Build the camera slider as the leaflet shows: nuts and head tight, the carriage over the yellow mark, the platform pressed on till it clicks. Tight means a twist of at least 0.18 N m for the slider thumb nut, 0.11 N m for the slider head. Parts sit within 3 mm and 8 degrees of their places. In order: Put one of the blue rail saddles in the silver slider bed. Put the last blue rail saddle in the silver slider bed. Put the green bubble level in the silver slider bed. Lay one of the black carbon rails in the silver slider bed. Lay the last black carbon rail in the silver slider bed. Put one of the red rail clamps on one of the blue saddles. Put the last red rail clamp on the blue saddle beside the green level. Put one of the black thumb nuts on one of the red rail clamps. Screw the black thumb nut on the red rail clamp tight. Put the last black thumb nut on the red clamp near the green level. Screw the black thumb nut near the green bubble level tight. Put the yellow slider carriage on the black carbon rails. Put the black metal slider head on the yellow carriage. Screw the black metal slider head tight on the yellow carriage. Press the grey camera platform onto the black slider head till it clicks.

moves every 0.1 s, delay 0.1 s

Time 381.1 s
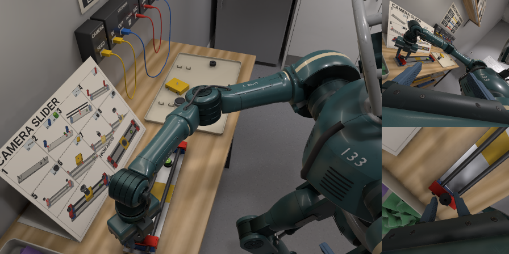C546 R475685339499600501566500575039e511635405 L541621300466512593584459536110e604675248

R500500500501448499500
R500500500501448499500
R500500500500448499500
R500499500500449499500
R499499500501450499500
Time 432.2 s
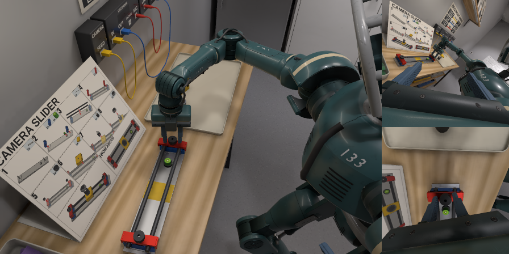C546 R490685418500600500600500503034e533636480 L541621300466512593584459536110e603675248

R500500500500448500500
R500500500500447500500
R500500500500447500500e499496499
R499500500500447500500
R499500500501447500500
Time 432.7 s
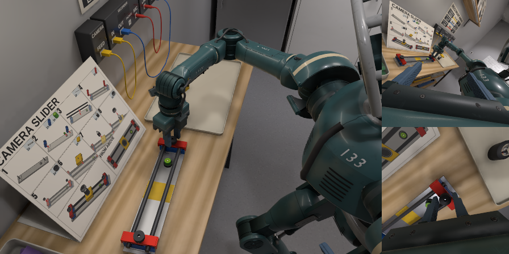C546 R490685418500600500550500587034e533636480 L541621300466512593584459536110e603675248

R500500500501446500500
R500500500500446499500
R500500500500448499500
R500500500500451500500
R500500500500458500500
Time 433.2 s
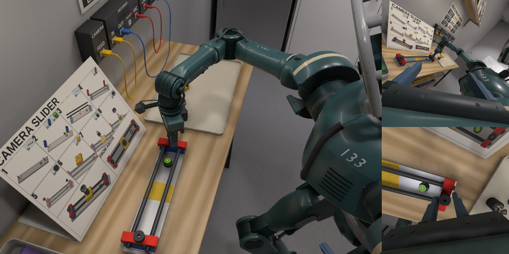C546 R490685418501600500467500595034e533636480 L541621300466512593584459536110e603675248

R500499500500474500500
hold
hold
R500500500500500500466
hold
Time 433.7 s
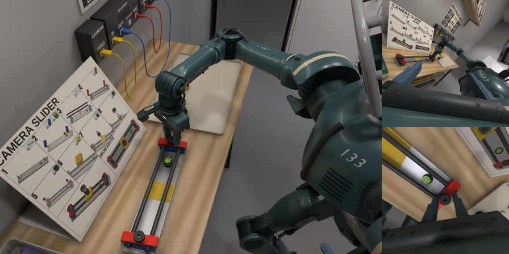C546 R490685418500600500433500574034e533636480 L541621300466512593584459536110e603675248

hold
hold
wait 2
R500500501500517500500
R500500501500535500500e500498500
R500500501500546500500
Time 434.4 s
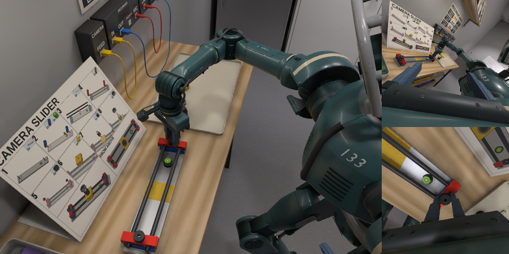C546 R490685418500600500439500579025e533636480 L541621300466512593584459536110e603675248

R500500501500551501500
R500500501500553501500
R500500501500552500500
R500500501500540500500
R500500501500527500500e500498500
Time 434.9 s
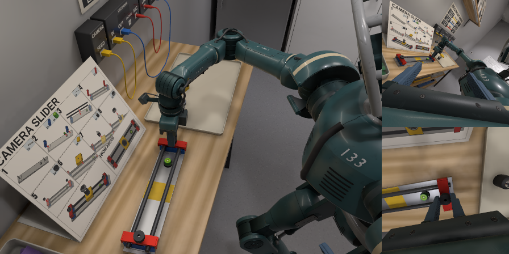C546 R490685418500600500521500598025e533636480 L541621300466512593584459536110e604675248

R500500500500492500500
R500500500500483500500
hold
hold
hold
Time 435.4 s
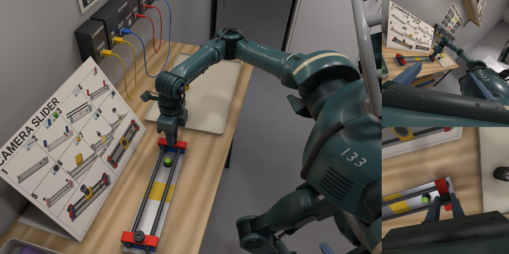C546 R490685418500600500526500597024e533636480 L541621300466512593584459536110e604675248

R501500500500506500500
R501500500500512500500
R501500500500516500500
R500500500500516500500
R500500500500511500500
hold
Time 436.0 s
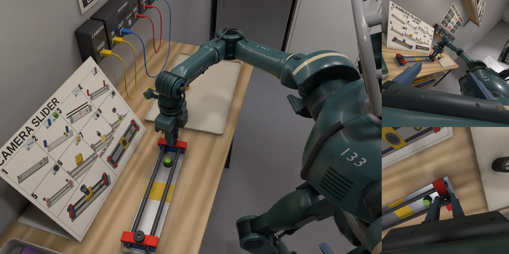C546 R490685418500600500542500591024e533636480 L541621300466512593584458536110e604675248

hold
R501500500500502500515
hold
R500500500
hold
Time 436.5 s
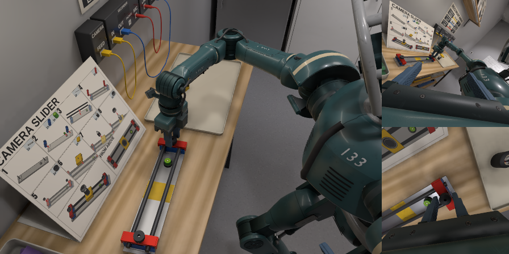C546 R490685418500600500547500589039e533636480 L541621300466512593584459536110e604675248

hold
hold
R500500500500485500500
R500500500500470500500
R500500500500460500500
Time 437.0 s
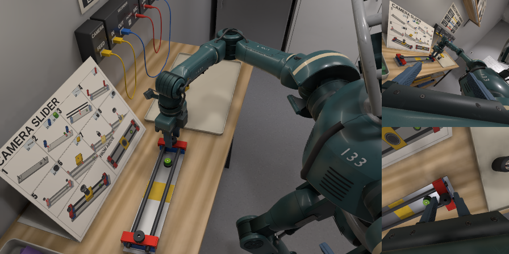C546 R490685418500600500534500594039e533636480 L541621300466512593584459536110e604675248

R500500500500456500500
R500500500500454500500
R500500500500454500500
R500500500500454500500
R500500500501455500500
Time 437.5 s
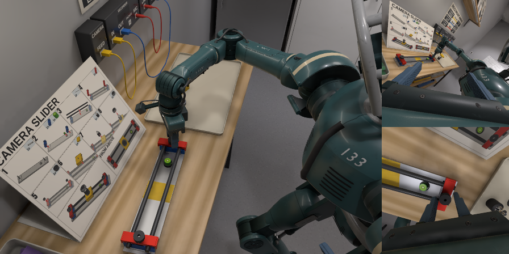C546 R490685418500600499457501590039e533636480 L541621300466512593584459536110e604675248

R500500500501458500500
R500500500500463499500
R500500500500478499500
R500500500500491500500
hold
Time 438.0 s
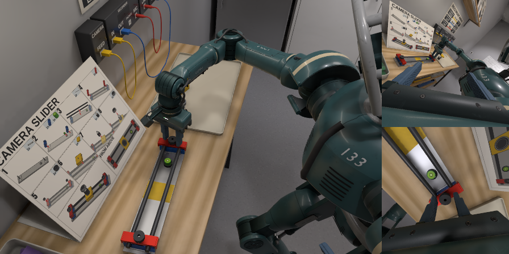C546 R490685418501600500414501552039e533637480 L541621300466512593584459536110e604675248

hold
R500487502500502500500
R500476504499504500533
R500475512497509502500
R500485522496514503500
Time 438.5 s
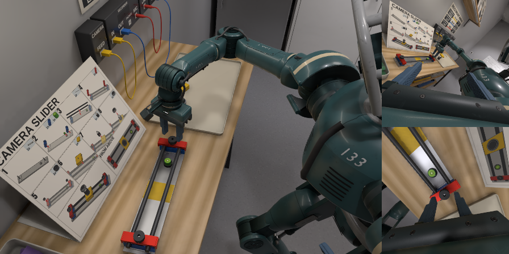C546 R490678419500600499416500554047e533635480 L541621300466512593584459536110e604675248

R500493528496517503500
R501498530496519504500
R500500530496519504500
R500501531496519505500
R500501530497519505500
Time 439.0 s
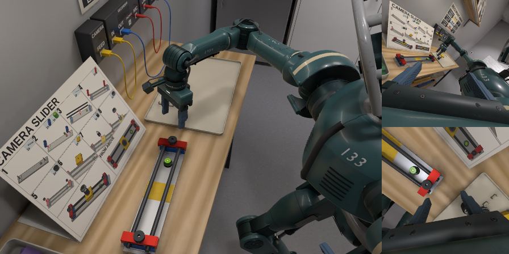C546 R489676434492599493437501578072e545633490 L541621300466512593584459536110e604675248

R500501530497519505500
R500500530497519505500
R500501531498519505500
R500501531499518506500
R500501531499518506500
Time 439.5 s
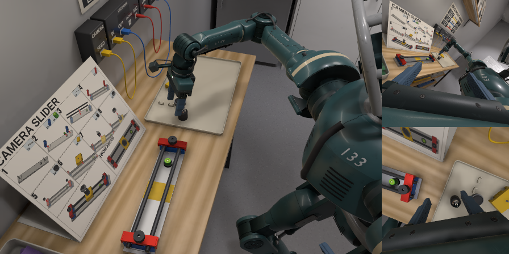C546 R489676449480598493467500594072e560631497 L541621300466512593584459536110e604675248

R500500531499519506500
R500500532499519506500
R500501532500519506500
R500501533500519506500
R500501532501519506500e517498503
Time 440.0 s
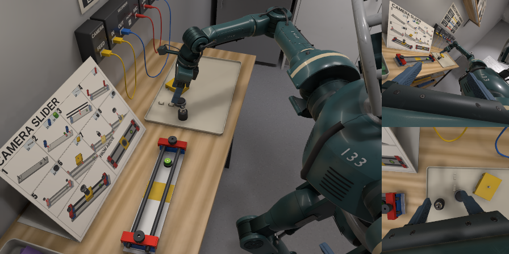C546 R489677466468595500501500600072e572628500 L541621300466512593584459536110e604675248

R501500533501519506500e515500503
R501500532502519506500
R501500533502519506500
R501501532502519505500
R501502532502518505500
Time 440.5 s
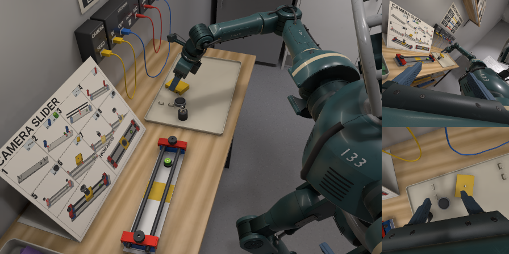C546 R489677481461591513531500595072e580627501 L541621300466512593584459536110e604675248

R501507532503518505500
R502513530503517505500
R502519521503512503500
R501520512502507502500
R500514504
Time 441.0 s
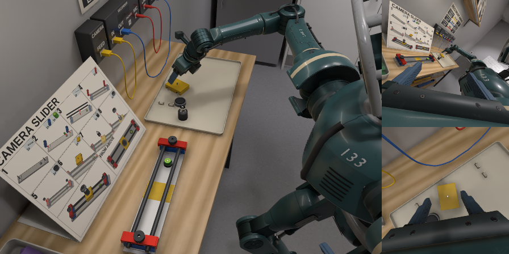C546 R489683496461587529559500581072e583626502 L541621300466512593584459536110e604675248

R500505501
hold
hold
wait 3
R499507501
R498515502
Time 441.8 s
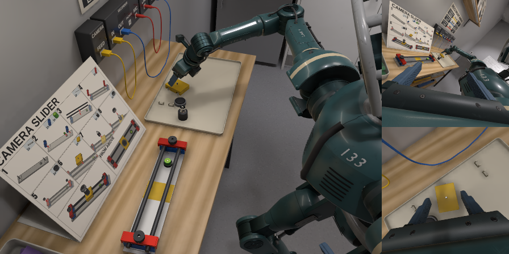C546 R489686497460587529560500580072e582626501 L541621300466512593584459536110e604675248

R498518501
R499516501
R500513501
R500510500
hold
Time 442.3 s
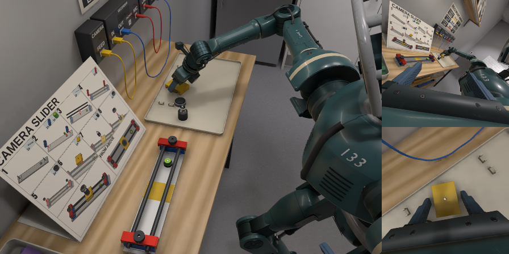C546 R488693498460587529560500580072e580626501 L541621300466512593584459536110e604675248

hold
R500500500
R500500500500500500460
R500500500500501500460
R500500500500501500460
R500500500500500500460
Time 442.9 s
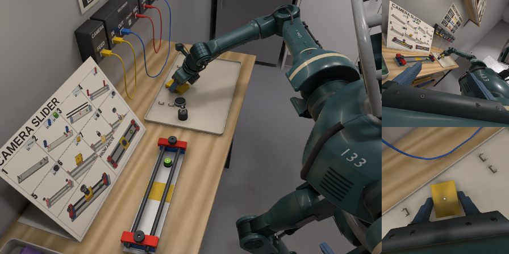C546 R488694497460587530560500580058e580627501 L541621300466512593584459536110e604675248

R500500500501499500460
R500500500500500500490
R500500500500500500490
R500500500500500500490
hold
hold
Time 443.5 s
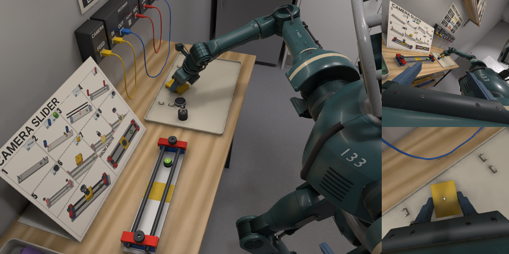C546 R488694497460587530560500580055e580627501 L541621300466512593584459536110e604675248

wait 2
R500488500
R500475499
R500466495
R500466489500499500500
R499471476500497500500
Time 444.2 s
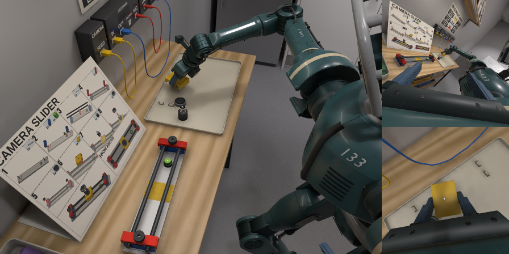C546 R488686497460587530560500580055e582626501 L541621300466512593584459536110e604675248

R498479463500496500500
R498488451500495500500
R498494445500495500500
R499498443500494500500
R498500442500494500500
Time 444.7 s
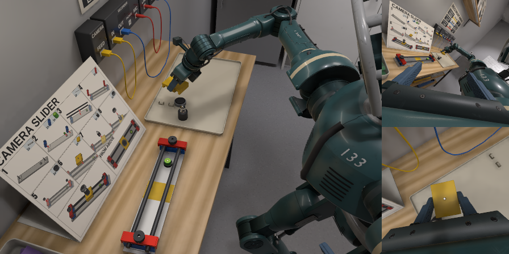C546 R488676474458587527553500585055e576627501 L541621300466512593584459536110e603675248

R498500443499494500500
R499501442499493499500
R499500441500493500500e457509486
R499500442500494500500e456507483
R498499442500494500500e453507477
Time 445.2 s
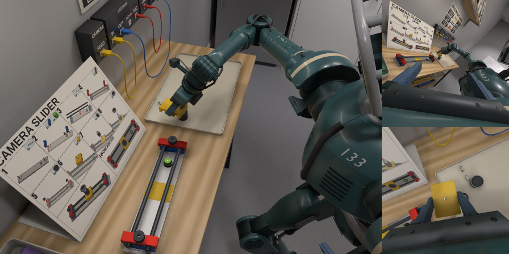C546 R489677447456587522544500590055e557633496 L541621300466512593584459536110e603675248

R499501442500494500500e454509474
R499500442500494500500e454508469
R500500442499493500500e457507465
R499500443499493500500e459506459
R499501443500494500500
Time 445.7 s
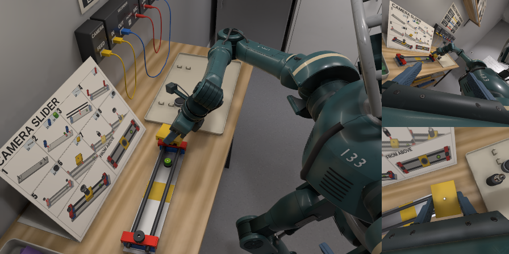C546 R489676417453587517534500594055e533636481 L541621300466512593584459536110e603675248

R499500443500494500500
R500500441499494500500e468497452
R499502444499494500500e473490452
R499505448500494501500e478493454
R500509461500495500500
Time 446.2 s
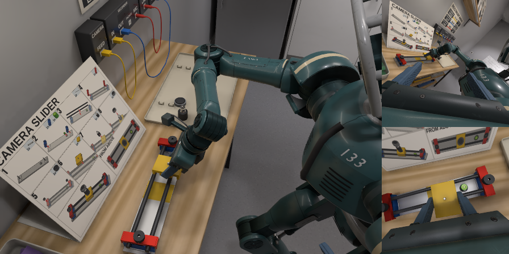C546 R489677385452587511523500597055e516636456 L541621300466512593584459536110e603675248

R500511475
R500508489499498500500
hold
hold
R500500500
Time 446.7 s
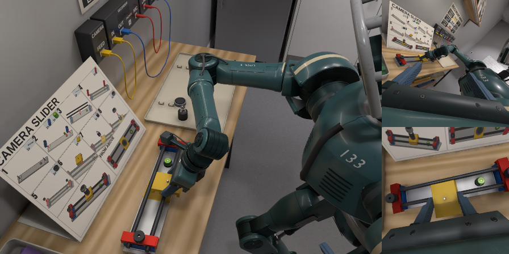C546 R489681376451587509518500598055e512638446 L541621300466512593584459536110e603675248

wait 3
R499500501
R497500502
R496501503501501500500
R495502503
R495502502
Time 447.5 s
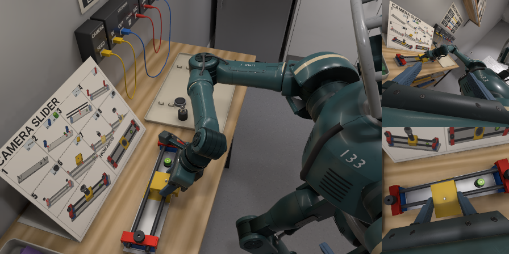C546 R488681377452587510519500598055e512638447 L541621300466512593584459536110e603675248

R495502502
R495501503
R495501503
R495501503
R495502502
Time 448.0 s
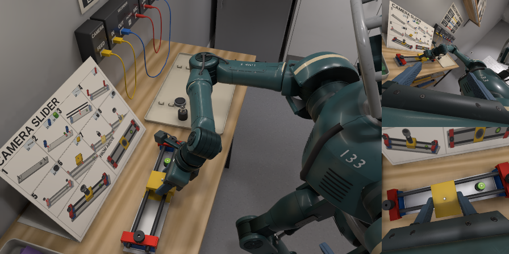C546 R485682378452587510519499598055e512638448 L541621300466512593584459536110e603675248

R495502502
R495502503
R495501503
R495501503
R496503502
